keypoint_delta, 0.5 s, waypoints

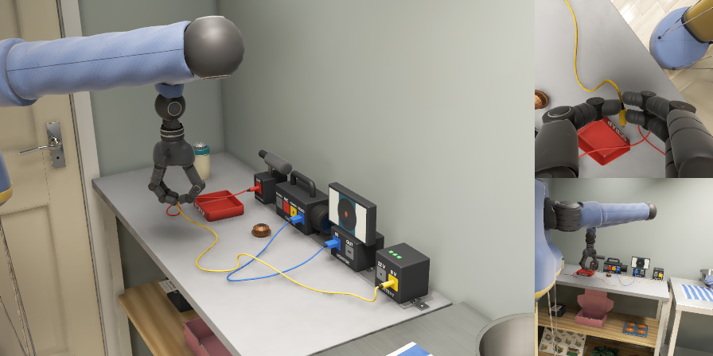R -258 746 1705, -1 100 0, -96 -1 30, 2, tips 0 -15 158, 15 6 160, -15 13 160. Camera 835, -1 37 93, 100 3 0

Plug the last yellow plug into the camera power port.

R589501415504500495523501509t500502499i500498498m500498499
